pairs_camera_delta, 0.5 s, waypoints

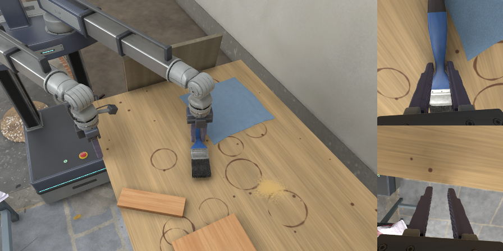R -302 84 967, -2 67 74, 48 66 -58, 27. L 33 44 1009, -1 67 75, 100 -6 7, 24. Camera 1602, 1 -66 -75

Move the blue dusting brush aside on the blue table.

R: position x=+0 y=+0 z=+0 | L: position x=-34 y=-25 z=+20 rotation rx=+0.3 ry=-8.0 rz=-9.0 grip=-23
